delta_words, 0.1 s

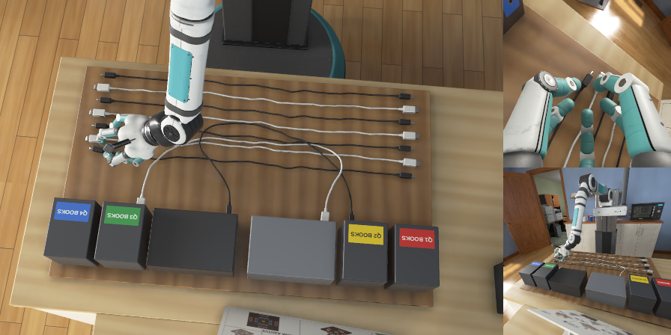R -321 1339 499, -72 70 7, 31 23 92, 38, tips 0 -27 146, 25 -8 147, 16 22 147, -16 22 147, -26 -8 147. Base. Camera 1412, 0 95 31, 100 0 0

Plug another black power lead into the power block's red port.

R left 24 down 6 away 3 cw 4 open 1t500500500i500500500m500500500r500500500l500500500
